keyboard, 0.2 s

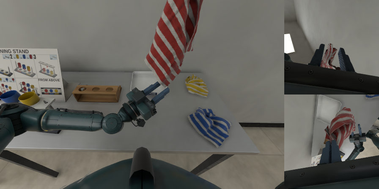R 106 -59 344, -20 91 37, 46 42 -78, 3. L 72 251 305, 79 -26 56, -58 0 82, 37. Base. Head 0 43. Camera 478, 0 68 73, 100 0 0

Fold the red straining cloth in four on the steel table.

R> z2 L> d11 r5 w8 x3
